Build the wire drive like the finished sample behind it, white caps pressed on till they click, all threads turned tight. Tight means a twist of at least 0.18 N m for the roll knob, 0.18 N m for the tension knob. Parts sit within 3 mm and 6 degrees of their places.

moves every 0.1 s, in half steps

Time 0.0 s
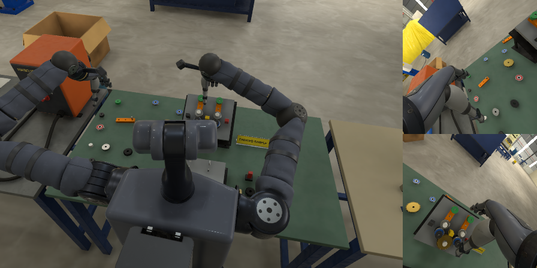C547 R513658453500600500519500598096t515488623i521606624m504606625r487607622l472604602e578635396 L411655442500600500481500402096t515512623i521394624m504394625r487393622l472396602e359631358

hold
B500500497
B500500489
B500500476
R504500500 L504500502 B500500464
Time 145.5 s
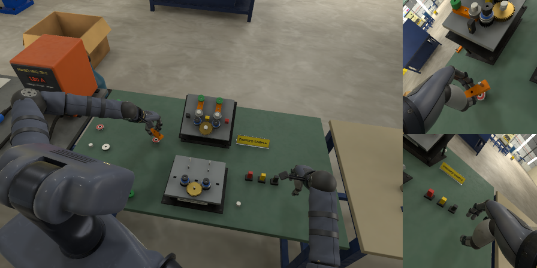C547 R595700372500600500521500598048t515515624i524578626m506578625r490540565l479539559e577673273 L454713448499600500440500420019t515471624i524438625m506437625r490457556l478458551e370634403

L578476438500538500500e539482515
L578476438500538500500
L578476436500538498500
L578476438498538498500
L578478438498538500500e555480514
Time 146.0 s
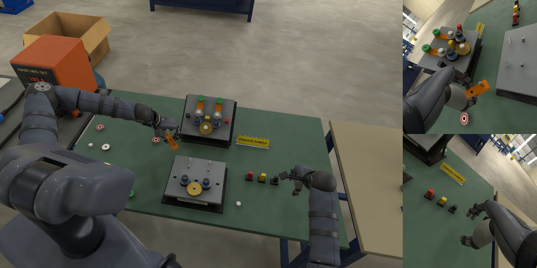C547 R595700372500600500521500598048t515515624i524578626m506578625r490540565l479539559e577673273 L477706429499600500414499449019t515471624i524438625m506437625r490457555l478458551e382630407

L578476438500538500500e559476512
L578476438500538500500
L578474438500538498500
L578476438500538498500
L576478438500538500500e571494505
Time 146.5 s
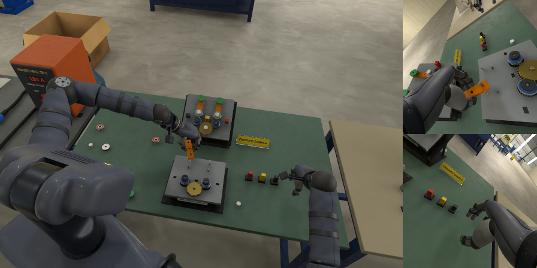C547 R595700372500600500521500598048t515515624i524578626m506578625r490540565l479539559e577673273 L498700413500600500402500482019t515471624i524438625m506437625r490457555l478458551e399626409

L578482438498538500500e574498503
L576490440498538498500e572510501
L561512452500532498500
L540532467500524498500
L517542483500514500500
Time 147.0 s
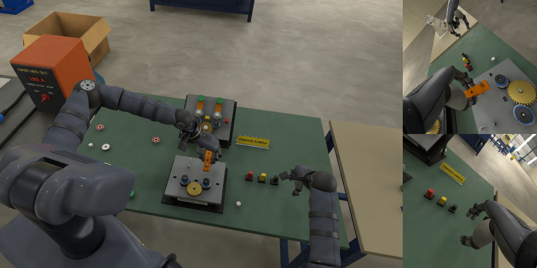C547 R595700372500600500521500598048t515515624i524578626m506578625r490540565l479539559e577673273 L516701399499600500401499513019t515471624i524438625m506437625r490457555l478458551e416630410

L504538496
L500524500
L500508500500500498500
hold
hold
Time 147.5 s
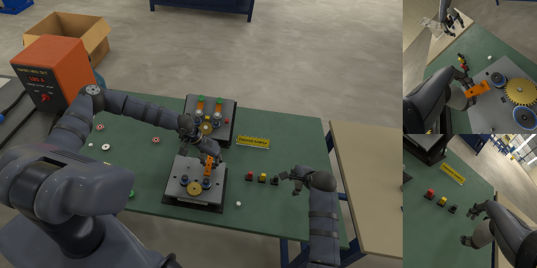C547 R595700372500600500521500598048t515515624i524578626m506578625r490540565l479539559e577673273 L516706399500600500401500516019t515471624i524438625m506437625r490457555l478458551e417634410

L500500500498498500500
L500500498498496498500
L502502498498496498500
L500506500
L500508500
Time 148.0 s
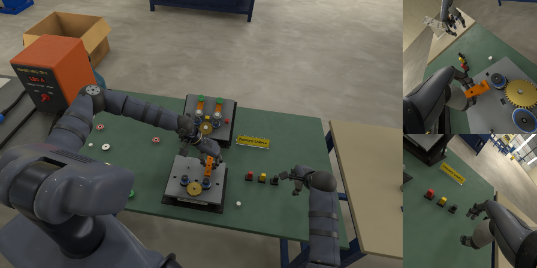C547 R595700372500600500521500598048t515515624i524578626m506578625r490540565l479539559e577673273 L516707398501600498401501513019t515471624i524438625m506437625r490457555l478458551e417634410

L500510500
L500512500
L500514500
L500514500
L498516498t503479493i497513496
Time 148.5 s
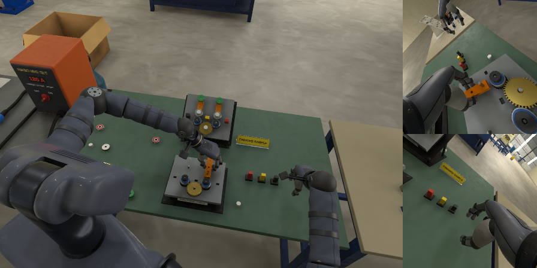C547 R595700372500600500521500598048t515515624i524578626m506578625r490540565l479539559e577673273 L517710398501600498401501513019t515471624i524438625m506437625r490457555l478458551e418636410

L498516498
L500516500
L500512500e504500500
L500508500
hold
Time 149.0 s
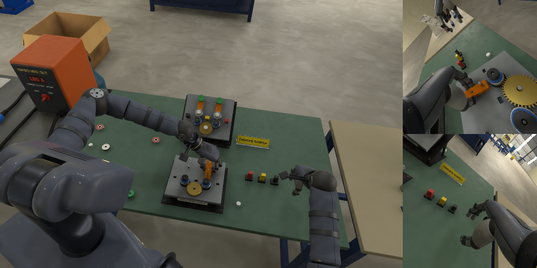C547 R595699372500600500521500598048t515515624i524578626m506578625r490540565l479539559e576672273 L517714398501600498401501513019t515471624i523438626m506437625r490457555l478458551e419637410

hold
hold
Lt502484496i499510497m500506498
Lt501494499i500503499m500502499
Lt500501500i500499500m500499500
Lt500502500i500498500m500498500
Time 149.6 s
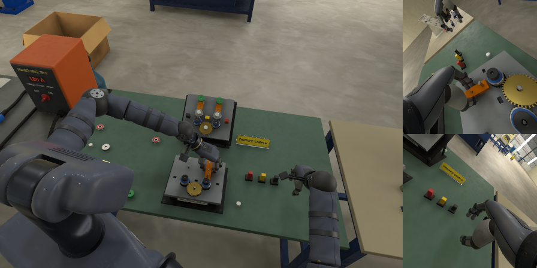C547 R595700372500600500521500598048t515515624i524578626m506578625r490540565l479539559e576672273 L517714398501600498401501513022t515472624i523436626m506435625r490457555l478458551e419638410

Lt500503500i499497500m500497500
Lt500504500i499496500m500496500
Lt500508500i500491500m500493500r500502504l500501504
Lt500509500i501493500m500494500r500501503l500501503
Lt500507500r500502506l501502506
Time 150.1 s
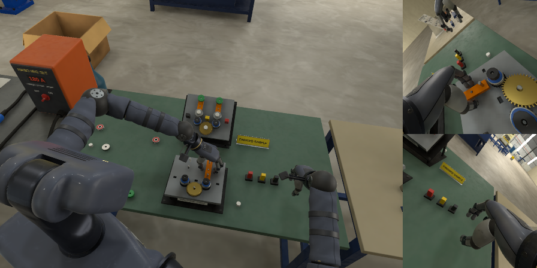C547 R595700372500600500521500598048t515515624i524578626m506578625r490540565l479539559e576672273 L517714398501600498401501513037t515480624i523428626m506428625r490458558l478459554e419638410

Lt500502500l500500503
Lt500499500l500500503
L500486500t500498500r500500502l500500502
L500470500t500498500r500500502
L500456500t500498500r500500502
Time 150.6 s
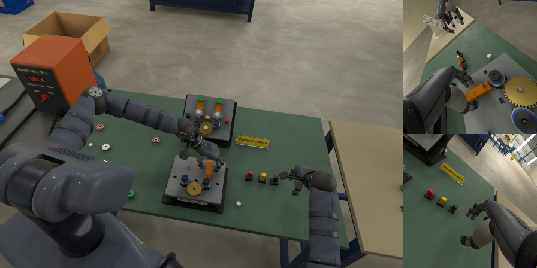C547 R595700372500600500521500598048t515515624i524578626m506578625r490540565l479539559e576672273 L516710398501600498401501513039t515481624i523427626m506427625r490459564l478460558e418636410

L498450498r500500502l501500501
L500446500r500500502
L500452500e494470498
L500470500l500501501e498478498
Le500494500
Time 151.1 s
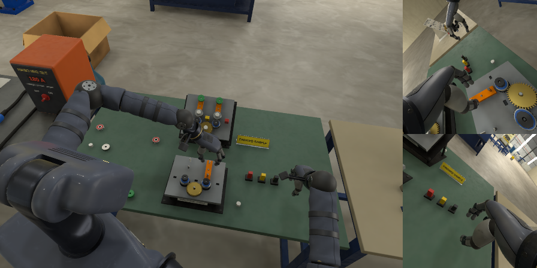C547 R595700372500600500521500598048t515515624i524578626m506578625r490540565l479539559e576672273 L516699398501600498401501513038t515480624i523427626m506427625r490460566l479461560e416630410

hold
hold
hold
hold
B503500496
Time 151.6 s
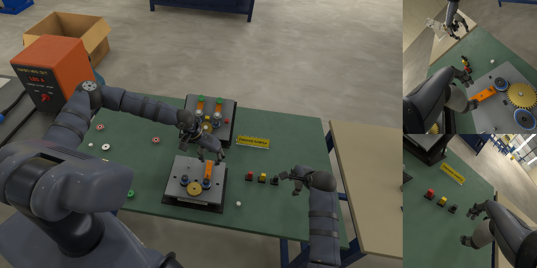C547 R595700372500600500521500598048t515515624i524578626m506578625r490540565l479539559e576672273 L517699398501600498401501513038t515480624i523427626m506427625r490460566l479461560e416630410

B514500486
B528499471
R506506504 L506504504 B541498456
R510508503 L510506505 B551498446
R508506499 B557497442
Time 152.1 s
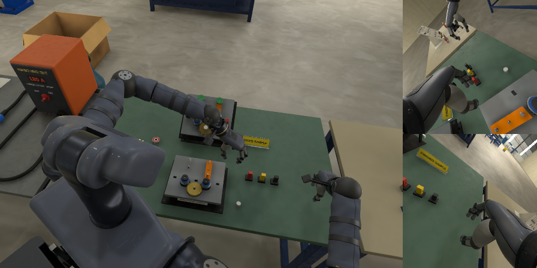C547 R617700366500600500534500594048t515515624i524578626m506578625r490540565l479539559e583672270 L543699403501600498404501527038t515480624i523427626m506427625r490460566l479461560e441630426

B558497439
L500498496 B555497442
B548498451
L498498498 B538498461
B524499475
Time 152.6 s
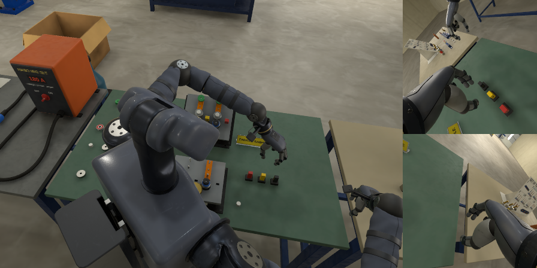C547 R646700352500600500551500586048t515515624i524578626m506578625r490540565l479539559e594672264 L580700402500600498411501545038t515480624i523427626m506427625r490460566l479461560e485630445

R494494498 L492496499
R490492501
L488494499
hold
hold
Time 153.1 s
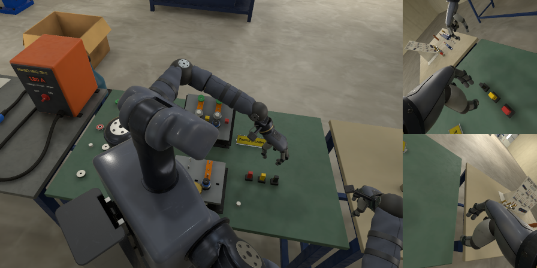C547 R645699352500600500551500586048t515515624i524578626m506578625r490540565l479539559e596672264 L579699403500600498411501545038t515480624i523427626m506427625r490460566l479461560e489630446

hold
hold
hold
hold
hold
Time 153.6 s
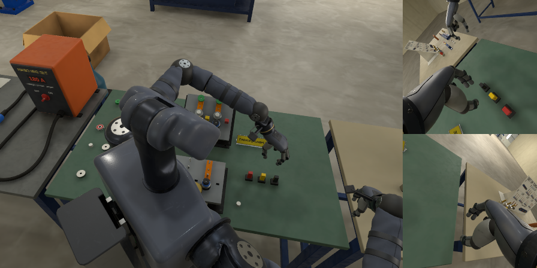C547 R645699352500600500552500586048t515515624i524578626m506578625r490540565l479539559e596672264 L580699402500600498411501545038t515480624i523427626m506427625r490460566l479461560e489630446

hold
Lt500504501i500494501m500505497
Lt500514502i497483502m499520485
Lt500524500i496474499m499526469
Lt501525498i495476497m500520461
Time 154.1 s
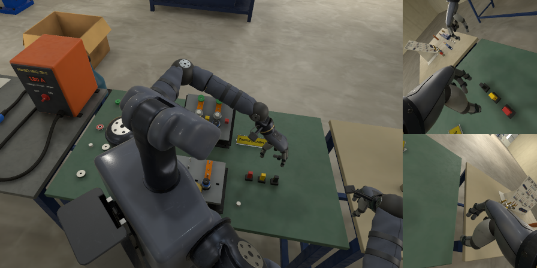C547 R645700352500600500552500586048t515515624i524578626m506578625r490540565l479539559e596672264 L580699402500600498411501545050t515494626i521409628m505447608r490460566l479461560e489630446

Lt500519497i494485496m501509467
hold
Lm501501492
hold
Lm500500499
hold
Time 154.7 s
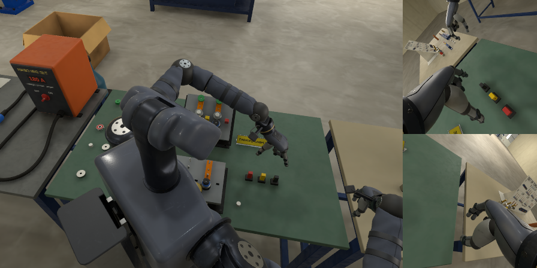C547 R645700352500600500552500586048t515515624i524578626m506578625r490540565l479539559e596672264 L580699402500600498411501545072t515512623i515394624m506457574r490460566l479461560e489630446

Re502512502 L500488500t500492502i500514502
L500466500t500488502i500518502
L498444500500498500500t500487501i500515501
L500424502500494500500t500489500i500511500
L495422518500492500500t500491500i500511500
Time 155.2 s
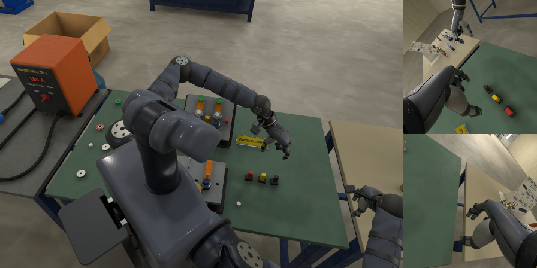C547 R646699352500600500552500586048t515515624i524578626m506578625r490540565l479539559e596673265 L580689403500600498410501543047t515498625i515414626m506456574r490460566l479461560e487626446

L491428549500490500500t500490500i500511500e468466506
L486450579500488500500t500490500i500511500
L483478599500490502500t500491500i500506500
L482502608500490502500t500491500i500506500
L482512608500488500500t500491500e463518515
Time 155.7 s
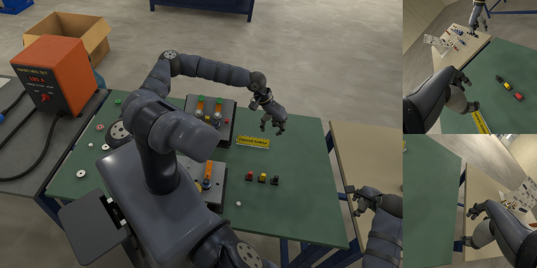C547 R645700352500600500552500586048t515515624i524578626m506578625r490540565l479539559e596673264 L576678423500600498406501534026t515483625i515428626m506456574r490460566l479461560e477624450

L482514608502488500500t500499499i500505499e467516512
L482512606502490500500t501492498i501511497m500500498r500500498l500499498e473516510
L482512606500490500500t500498499i500502499m500500501r500501500l500499500
L482514608500488500500t501491499i501506499m500500499r500500499l501500499
L480514608500488500500t501486497i501510497m500500497r500500497l501500497
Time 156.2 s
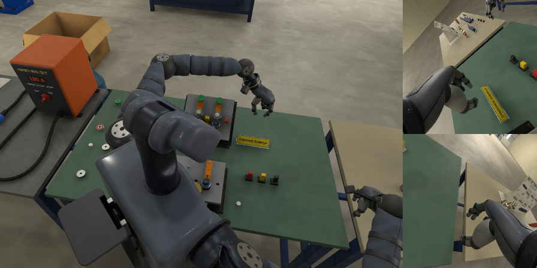C547 R645700352500600500552500586048t515515624i524578626m506578625r490540565l479539559e596673264 L571682452500600498403501524014t516475623i516436624m506457574r490460565l479461559e470630452

L480514606502490500500t501485497i502513497r500500497l501500497
L473514602502490500500t499506501i499491502m500500502r500500502l500500502e496512502
L463514599502488500500t499511503i498486504m500500502r500500502l500500502
L446512592502488500500m500500502r500500502l500500502
L432514583500490500500m500500501r500500501
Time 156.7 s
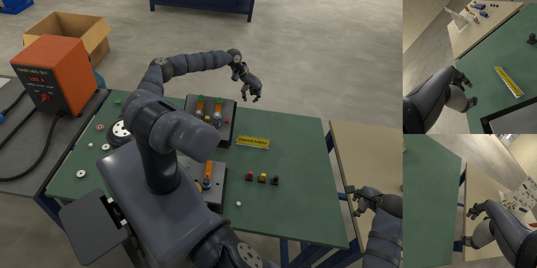C547 R646700352500600500552500586048t515515624i524578626m506578625r490540565l479539559e596673264 L562685479501600499401501514015t515474624i515432626m506457573r490460565l479461559e467634454

L419514572500490500500
L410512561500488500500e436500507
L406512553500488502500
L405512551502488502500
L405514549502490500500
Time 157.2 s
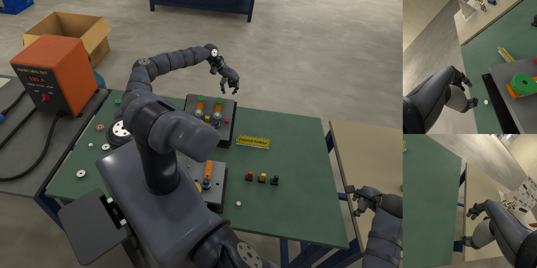C547 R645700352500600500552500586048t515515624i524578626m506578625r490540565l479539559e596673264 L541689494500600499400500505017t515476624i515431626m506457574r490460566l479461559e450636455

L405512551500490500500
L403512551498490500500
L405512551500488500500e451502491
L405516549500488502500
L405518549500490502500
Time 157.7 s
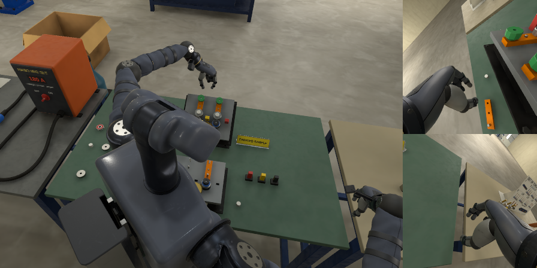C547 R645699352500600500552500586048t515515624i524578626m506578625r490540565l479539559e596673264 L516692508501600500400501495017t515475624i515431626m506457574r490460566l479461559e436639453

L411534546500490500500
L425556541500490500500
L448574528500490502500
L475580514502490502500
L494574504502492500500
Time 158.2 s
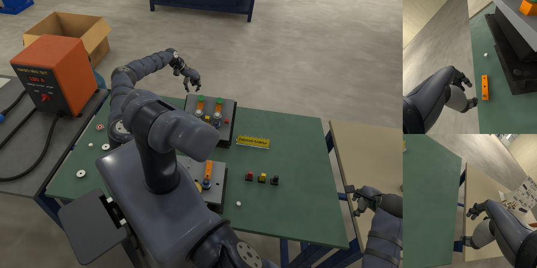C547 R645700352500600500552500586048t515515624i524578626m506578625r490540565l479539559e596673264 L496708518500600500401500484017t515476624i515431626m506457574r490460566l479461559e432645452

L500562500e510518501
L500542498500498500500e510510503
L500518500
hold
hold
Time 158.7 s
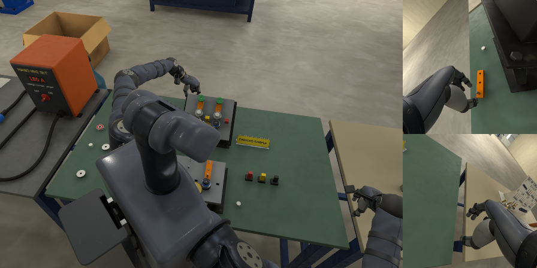C547 R645700352500600500552500586048t515515624i524578626m506578625r490540565l479539559e596673265 L496717518500600500402500482017t515476624i515431626m506457574r490460566l479461559e434648452

hold
L502512500
L506524500
L506530498
L502526498
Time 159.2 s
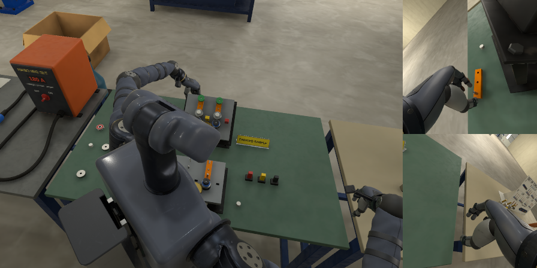C547 R645700352500600500552500586048t515515624i524578626m506578625r490540565l479539559e596673264 L497722518500600500402500482017t515476624i515431626m506457574r490460566l479461559e435649453

L500522500
L500516500
L500508500
hold
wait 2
Lt500494500i500506500
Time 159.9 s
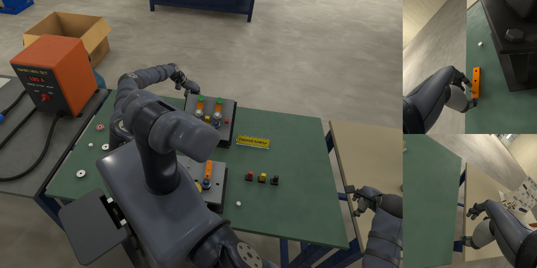C547 R645700352500600500552500586048t515515624i524578626m506578625r490540565l479539559e596673264 L497725518500600500402500482016t515475624i515431626m506457574r490460566l479461559e436651453

L500500500
Lt500494500i500506500
Lt500495500i501506500
Li501506500
Lt500496500i501507500
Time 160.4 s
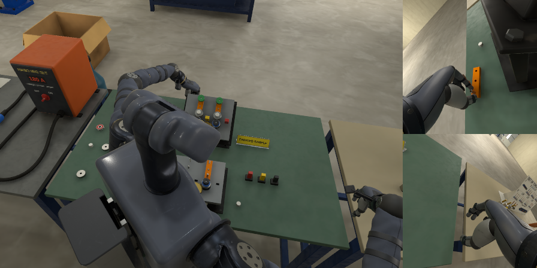C547 R645700352500600500552500586048t515515624i524578626m506578625r490540565l479539559e596673265 L497725518500600500402500482003t515467624i516441626m506457574r490460566l479461559e436651453

Lt499496500i500506500
Lt499495500i500507499
Lt500497500i500502499
Lt501495498i501507497
Lt501489496i502512496m500500497r500500497l500500498
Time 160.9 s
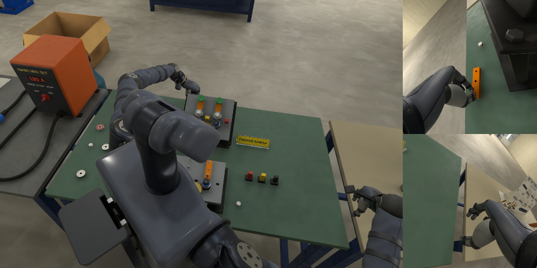C547 R645700352500600500552500586048t515515624i524578626m506578625r490540565l479539559e596673265 L497725518500600500402500482000t515464625i516445626m506457574r490460566l479461559e436651453

Lt502485494i503516494
Lm500500497r500500497l501500497
Lm500500497r500500497
Lt501490497i501511496m500500497r500500497l501499498
Lt500494499i500507498m500500497r500500497l500500498
